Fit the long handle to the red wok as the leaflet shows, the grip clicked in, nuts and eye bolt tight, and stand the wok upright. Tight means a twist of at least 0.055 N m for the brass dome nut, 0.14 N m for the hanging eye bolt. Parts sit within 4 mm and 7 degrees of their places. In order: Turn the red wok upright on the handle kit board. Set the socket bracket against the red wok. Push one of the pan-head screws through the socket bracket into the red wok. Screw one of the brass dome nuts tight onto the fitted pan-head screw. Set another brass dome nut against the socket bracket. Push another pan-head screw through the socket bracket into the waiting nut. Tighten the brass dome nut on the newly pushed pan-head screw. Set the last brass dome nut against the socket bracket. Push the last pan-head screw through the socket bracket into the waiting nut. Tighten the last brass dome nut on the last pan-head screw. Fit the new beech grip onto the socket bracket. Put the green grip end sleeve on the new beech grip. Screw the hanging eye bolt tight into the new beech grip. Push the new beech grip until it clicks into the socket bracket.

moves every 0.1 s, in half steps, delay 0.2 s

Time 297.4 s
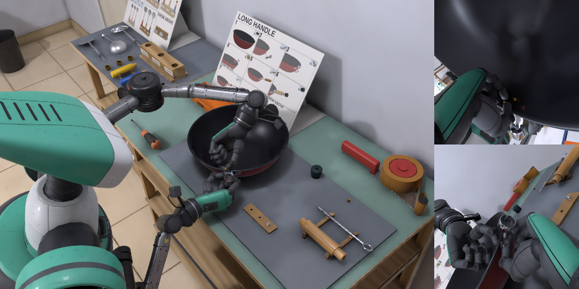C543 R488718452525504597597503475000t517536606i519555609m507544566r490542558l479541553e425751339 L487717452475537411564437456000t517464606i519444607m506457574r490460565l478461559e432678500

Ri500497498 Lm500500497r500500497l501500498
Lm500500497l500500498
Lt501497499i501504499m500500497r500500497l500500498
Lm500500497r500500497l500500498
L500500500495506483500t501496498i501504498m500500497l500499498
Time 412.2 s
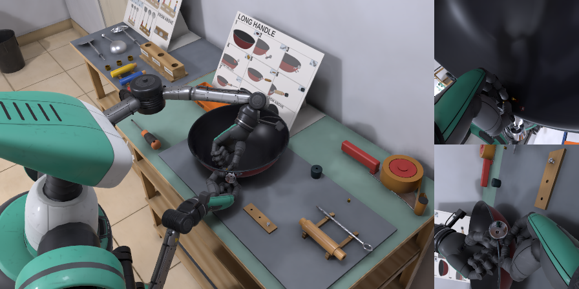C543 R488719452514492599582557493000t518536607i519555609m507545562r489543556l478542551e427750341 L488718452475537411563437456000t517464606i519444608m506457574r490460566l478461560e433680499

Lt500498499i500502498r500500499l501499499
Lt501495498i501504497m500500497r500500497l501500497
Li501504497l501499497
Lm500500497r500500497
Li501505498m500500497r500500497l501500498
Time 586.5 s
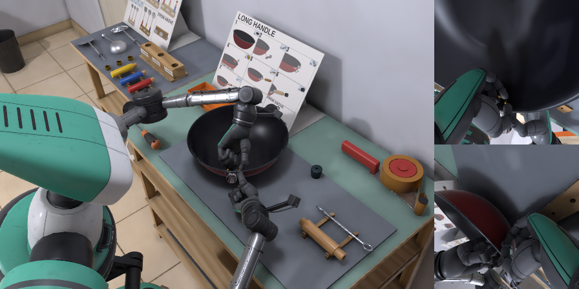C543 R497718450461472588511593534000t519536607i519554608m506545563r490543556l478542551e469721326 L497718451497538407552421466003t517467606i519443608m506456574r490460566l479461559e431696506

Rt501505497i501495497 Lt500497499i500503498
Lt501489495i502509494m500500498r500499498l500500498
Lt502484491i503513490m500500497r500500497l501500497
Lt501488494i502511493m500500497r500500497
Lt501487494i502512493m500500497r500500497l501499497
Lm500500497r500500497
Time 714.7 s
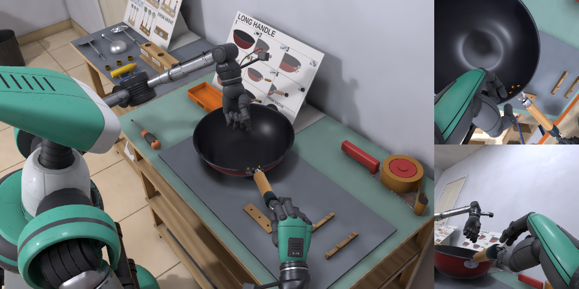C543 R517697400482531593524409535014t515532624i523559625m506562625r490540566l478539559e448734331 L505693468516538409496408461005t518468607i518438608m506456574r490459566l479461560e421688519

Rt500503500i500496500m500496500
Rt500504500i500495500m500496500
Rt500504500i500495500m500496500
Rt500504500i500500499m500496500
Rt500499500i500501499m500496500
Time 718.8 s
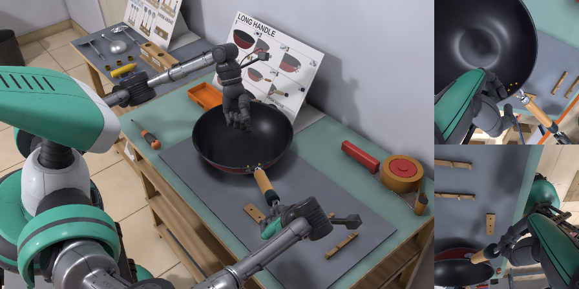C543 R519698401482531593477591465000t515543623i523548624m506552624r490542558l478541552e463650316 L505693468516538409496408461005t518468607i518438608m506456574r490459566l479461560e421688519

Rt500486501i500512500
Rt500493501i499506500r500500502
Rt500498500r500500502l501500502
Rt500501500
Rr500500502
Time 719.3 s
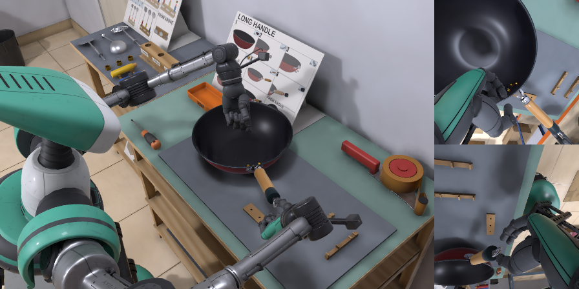C543 R519698401482531593477591465025t515526624i524566625m507567625r490542563l478539559e463650316 L505693468516538409496408461005t518468607i518438608m506456574r490459566l479461560e421688519

hold
Rr500499501
hold
R502496490r500499501
R505490473
R505488465505492473500
R505490465513478435500
R502492476518470409500
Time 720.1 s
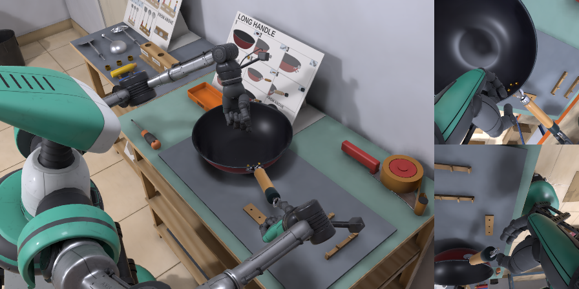C543 R520697397482531593479591465024t515527624i524566625m507567625r490540566l479539560e463651315 L505693468516537409496408461005t518468607i518438608m506456574r490459566l479461560e421688519

R500494489520468402500
R499496499520466402500
R499498501520466402500
R499498501520468402500
R497498500520468402500
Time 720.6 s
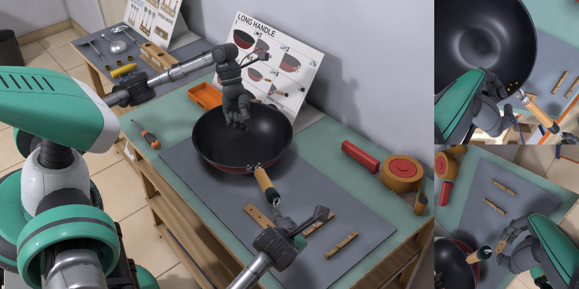C543 R520695393481531593569572490024t515527624i524566625m507567625r490540566l479539560e446675297 L505693468516537409496408461005t518468607i518438608m506456574r490459566l479461560e421688519

R499498499520468402500e453602494
R499498496520470404500e464624517
R499500496520470407500
R499498501520468407500
R499500501520468404500
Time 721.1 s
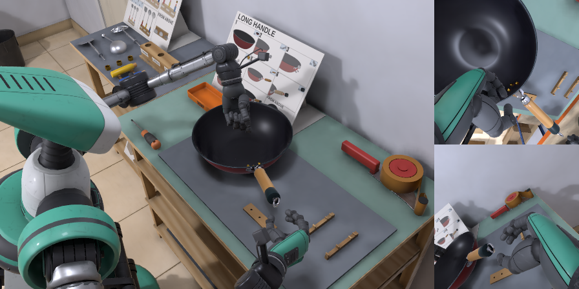C543 R520695393482532593597490522024t515527624i524566625m507567625r490540566l479539560e436707299 L505693468516538409496408461005t518468607i518438608m506456574r490459566l479461560e421688519

R497500500521466403500e526628627
R496500501520466402500
R496500501520466402500
R496500498517472418500
R497500497510486458500
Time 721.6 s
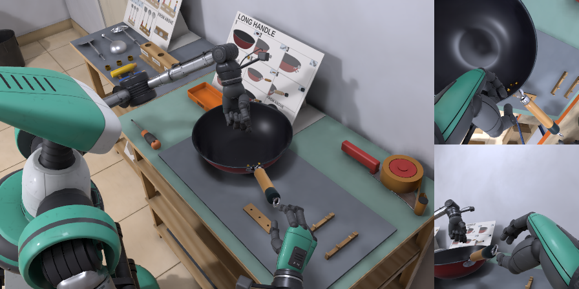C543 R519695393482532593551422536024t515527624i524566625m507567625r490540566l479539560e442733323 L505693468516538409496408461005t518468607i518438608m506456574r490459566l479461560e421688519

R500500497502496487500
hold
hold
hold
R507502516492512544500
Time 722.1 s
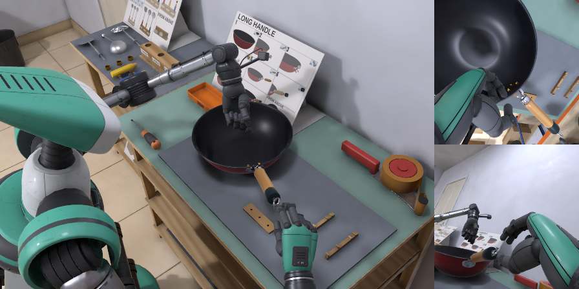C543 R519695393482532593523409535024t515527624i524566625m507567625r490540566l479539560e449735333 L505693468516538409496408461005t518468607i518438608m506456574r490459566l479461560e421688519

R513502529482524586500
R509500521479532603500e458460405
R505498509479534603500e464424383
R503500503479536600500e478386378
R500500503477534598500
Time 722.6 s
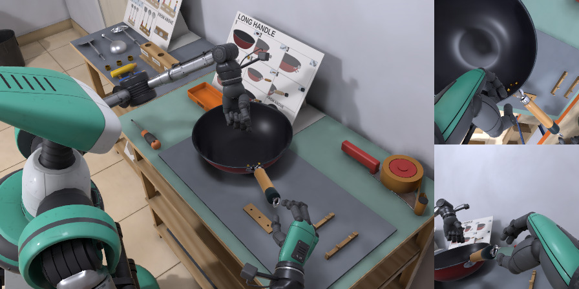C543 R521695397479532593574443536024t515527624i524566625m507567625r490540566l479539560e443731321 L505693468516537409496408462005t518468607i518438608m506456574r490459566l479461560e421688519

R500500503479534597500
R501500504479534597500
R497504514480530587500
R495506524484524570500
R493508531490516542500
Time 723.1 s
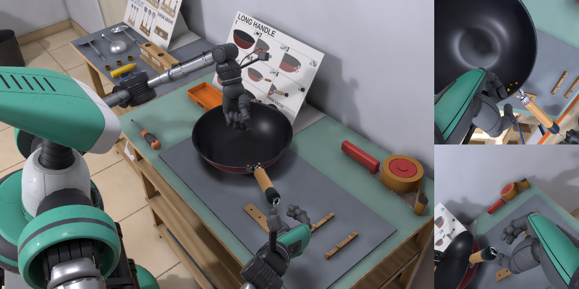C543 R522696398480531593595530511024t515527624i524566625m507567625r490540566l479539560e443694297 L505693468516537409496408461005t518468607i518438608m506456574r490459566l479461560e421688519

R493510531494506517500
R495508521
R498502507500500500500
hold
hold
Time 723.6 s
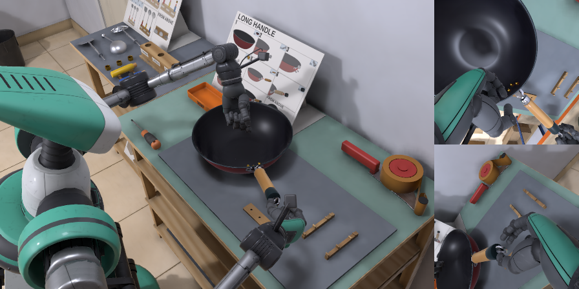C543 R520698404480532593584555500024t515527624i524566625m507567625r490540566l479539560e449665299 L505693468516537409496408461005t518468607i518438608m506456574r490459566l479461560e421688519

Rt500501500i500498500m500499500
Rt500504500i500495500m500496500
Ri500495500
Rt500504500i500495500m500495500
Rt500503500i500495500m500495500
Rt500503500i500494500m500495500
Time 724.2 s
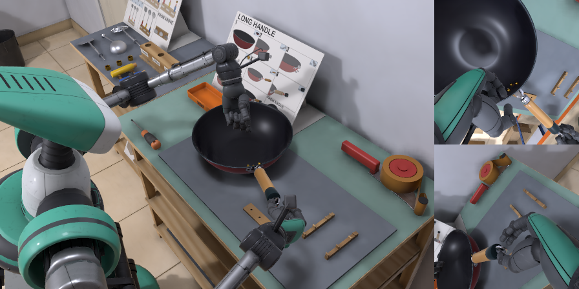C543 R520698404480531593584554500018t515530624i524562626m507564625r490540566l479539560e449665299 L505693468516538409496408461005t518468607i518438608m506456574r490459566l479461560e421688519

Rt500503500i500494500m500495500
Rt500504500i500494500m500495500
Rt500504500i500495499m500495500
Rt500504500m500495500
Rt500501500i500499500m500498500
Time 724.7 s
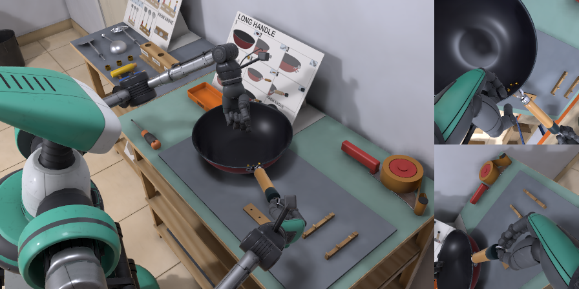C543 R520698404480531593584554500005t515535624i524554626m507556625r490540566l479539560e449665299 L505693468516538409496408461005t518468607i518438608m506456574r490459566l479461560e421688519

Rt500505498i499497499m499499499l500501499
Rt501511496i498494498m499496497r500500497l500500498
Rt502515494i497492496m499494496l501500497
Rt502514495i498492497l501500497
Ri498492497r500500497
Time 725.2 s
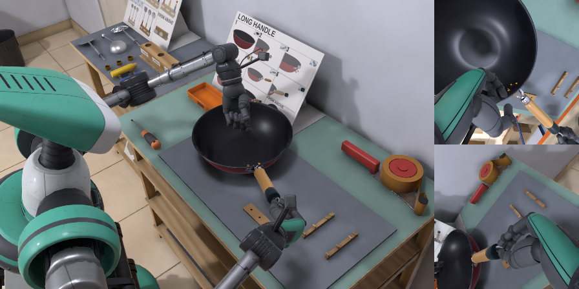C543 R520698404480531593584554500000t515538624i524552625m506552624r490540564l479539558e449665299 L505693468516537409496408461005t518468607i518438608m506456574r490459566l479461560e421688519

R501498499500500503500m500495498l500500497
R501498499494510528500r500500497
R500500497485520560500r499500497l500500498
R501500499482526580500m499494497l500501498
R500500500482528586500r500501497
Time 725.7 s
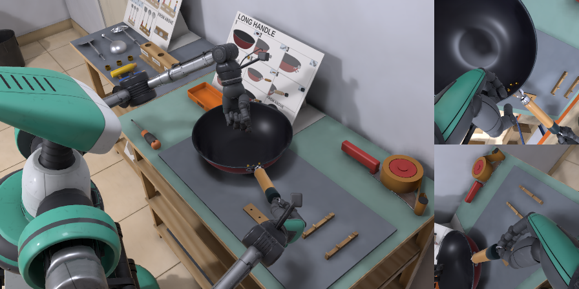C543 R520698404480531593575566494000t515538624i523551625m507552625r491540560l479539554e450661301 L505693468516538409496408461005t518468607i518438608m506456574r490459566l479461560e421688519

R500498500481528584500e542450562
R500498500481528584500l500501499e549484555
R500498500480528587500r499501499e556512551
R500498500481528584500e557526548
R500498500488518558500
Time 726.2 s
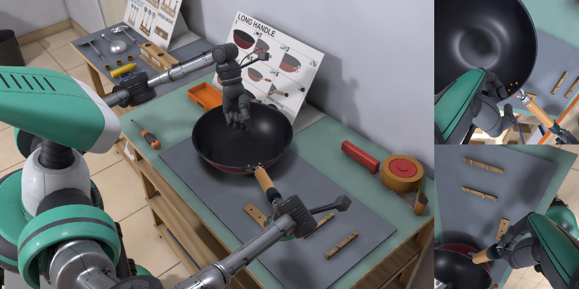C543 R520698404480532593503595469000t515538623i523551625m506552624r491541557l479540552e460646315 L505693468516538409496408461005t518468607i518438608m506456574r490459566l479461560e421688519

Rt502513495r500502499l500501499e517514512
hold
R497498500500500500500
hold
R500498500
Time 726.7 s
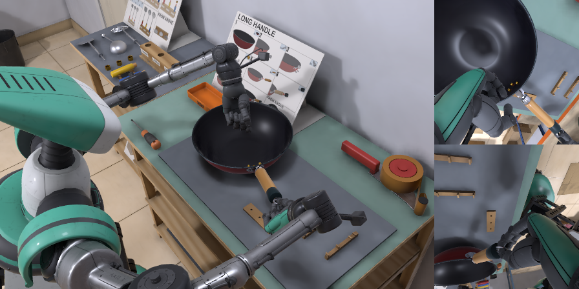C543 R520698404480531593468588464000t515538623i523551625m506552624r490543556l478542551e468650322 L505693468516538409496408461005t518468607i518438608m506456574r490459566l479461560e421688519

hold
hold
hold
hold
Rt501508498i499496499m500497499
Rt500501500i500499500m500499500
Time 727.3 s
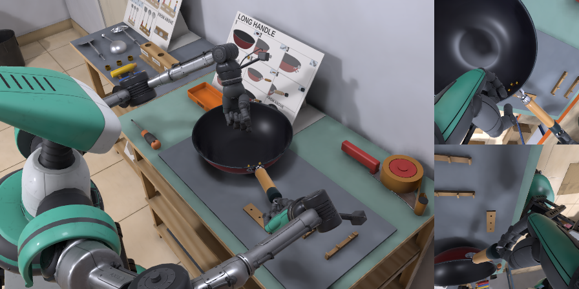C543 R520698404480532593468587463000t515539623i523551625m506552624r490543556l478542551e468650322 L505693468516538409496408461005t518468607i518438608m506456574r490459566l479461560e421688519

Rt500499500i500501500m500501500
Rt500499500m500501500
Rt500498499i500502499m500502499
Rt500498500i500502500m500503500
Rt500492500i500512500m500510500r500498502l500499502
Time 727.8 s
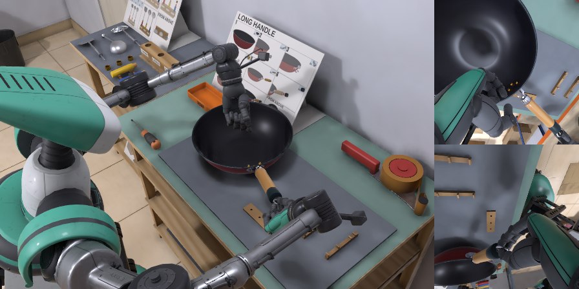C543 R521698404480531593468588463002t515537624i524553626m506554625r490543556l478542551e468650322 L505693468516538409496408461005t518468607i518438608m506456574r490459566l479461560e421688519

Rt500491501i500513500m500511501r500499504l500499503
Rt500494501r500498507l501498506
Rl501499504
Ri500501500r500500504l500500503
Rt501500500r500500502l500500502
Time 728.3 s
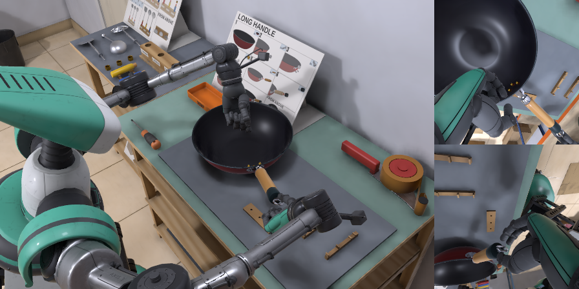C543 R520698405480531593468588463023t514528624i524566625m506566625r490541561l478540555e468650322 L505693468516538409496408461005t518468607i518438608m506456574r490459566l479461560e421688519

Rr500500502
hold
Rt500499500r500500502l501500501
Rr500499501
R500496494
R505492479l500499501e496512487
R507488466503496486500e487522468
R507488463513484449500e464528441
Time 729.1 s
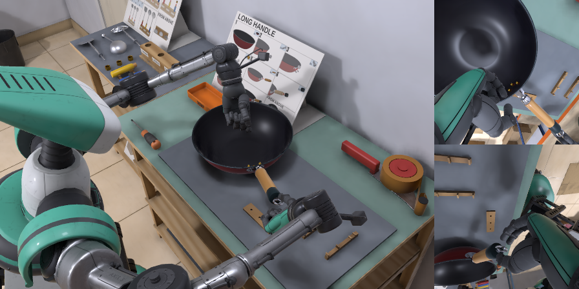C543 R521698404480532593468587463024t515527625i524566625m506566625r490540566l479540559e468650322 L505693468516537409496408461005t518468607i518438608m506456574r490459566l479461560e421688519

R504490472519472416500e446542422
R500494486521466403500e441554423
R500494497521466400500
R499498501523468402500
R499498501523468402500
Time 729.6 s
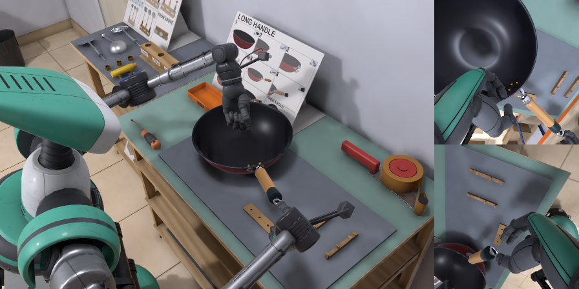C543 R522696397479531593532592476024t515527625i524566625m506566625r490540566l479539560e458659307 L505693468516537409496408461005t518468607i518438608m506456574r490459566l479461560e421688519

R497498500523468402500
R497498500523468404500
R497500500521472414500
R500500497519476421500e476560495
R500500494516476427500e481584504
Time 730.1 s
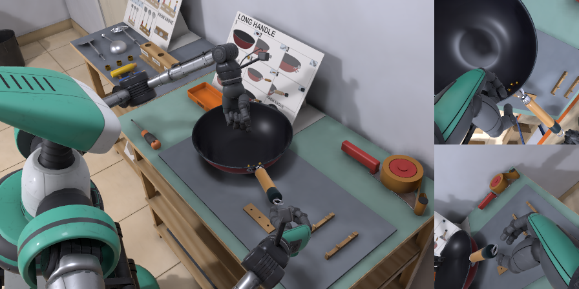C543 R522695397479532593594532510024t515527625i524566625m506566625r490540566l479539560e444680296 L505693468516538409496408461005t518468607i518438608m506456574r490459566l479461560e421688519

R500498497516476430500
R497498500518476431500
R497502500518474423500
R497500500520470410500
R497500503521468403500e535614613
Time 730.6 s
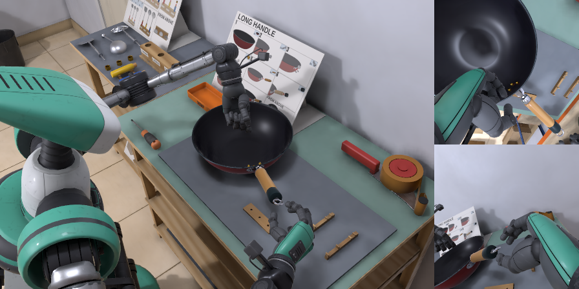C543 R521695396480532593588465531024t515527625i524566625m506566625r490540566l479539560e440703299 L505693467516538409496408461005t518468607i518438608m506456574r490459566l479461560e421688519

R496500501523466404500
R497500500516476435500
R499500499508490473500
hold
hold
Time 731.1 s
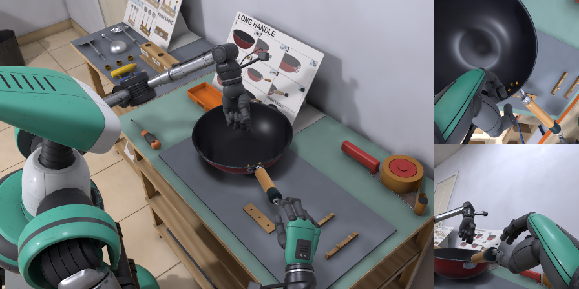C543 R521695397479531593532412536024t515527625i524566625m506566625r490540566l479539560e449729325 L506693468516538409496408461005t518468607i518438608m506456574r490459566l479461560e421688519

hold
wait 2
R501500499
hold
R500500500
hold
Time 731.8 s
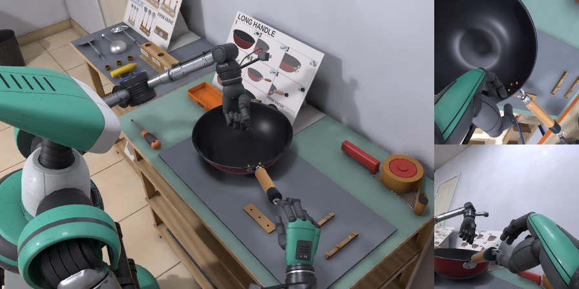C543 R521695397480531593532412536024t515527625i524566625m506566625r490540566l479539560e449729325 L505693468516537409496408461005t518468607i518438608m506456574r490459566l479461560e421688519

hold
R499506520500498497500
R500512538500496494500
R499512537
R496508525
R497502514
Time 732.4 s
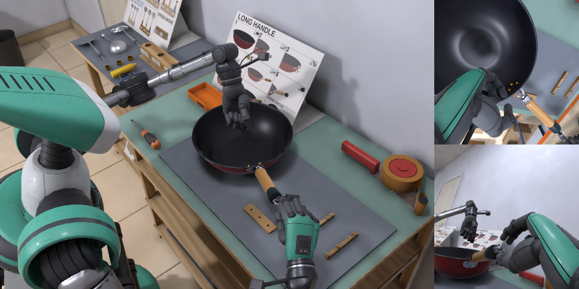C543 R521697402478531592529412537024t515527625i524566625m506566625r490540566l479539560e451730327 L505693468516538409496408461005t518468607i518438608m506456574r490459566l479461560e421688519

hold
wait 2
Rt500506500i500495500m500495500
hold
Ri500495500m500495500
Rt500505500i500495500m500494500
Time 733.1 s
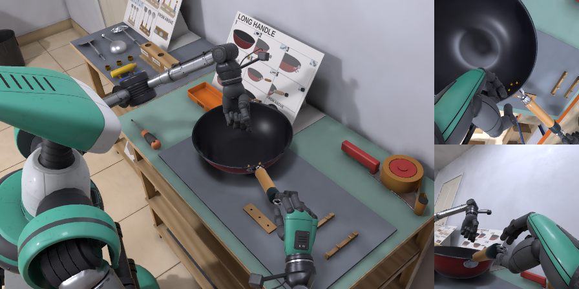C543 R521697404479531593529412537022t515528625i524565625m506565626r490540566l479539560e451731329 L505693468516538409496408461005t518468607i518438608m506456574r490459566l479461560e421688519

Rt500505500i500495500m500495500
Rt500505500i500495500m500494500
Rt500505500i500495500m500494500
Rt500505500i500495500m500494500
Rt500501499i500496500m500499499
